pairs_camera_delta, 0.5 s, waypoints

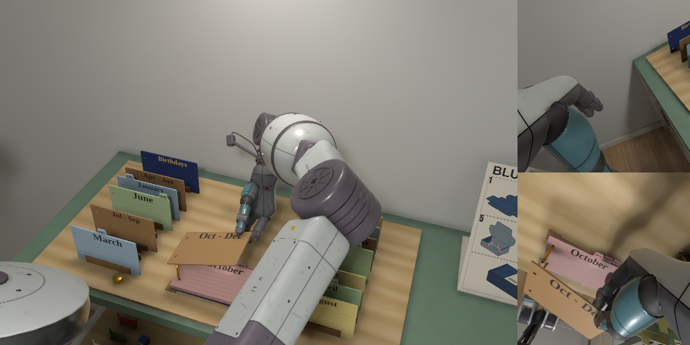R -36 131 1230, -34 61 -72, 19 79 58, 0, tips 22 47 153, 34 67 154, 10 64 154. L -715 -12 1236, -1 80 60, -21 59 -78, 119, tips 21 13 152, 30 -130 154, 6 -130 154. Base. Camera 985, 1 -80 -61

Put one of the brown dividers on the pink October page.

R: position x=+2 y=+13 z=+10 rotation rx=-0.9 ry=+0.0 rz=+0.3 thumb thumb_x=+0 thumb_y=+12 thumb_z=-4 index index_x=-1 index_y=-5 index_z=-2 middle middle_x=-1 middle_y=-6 middle_z=-3 | L: position x=+1 y=+0 z=-1 | base forward=+0 left=+0 turn_left=+0.0
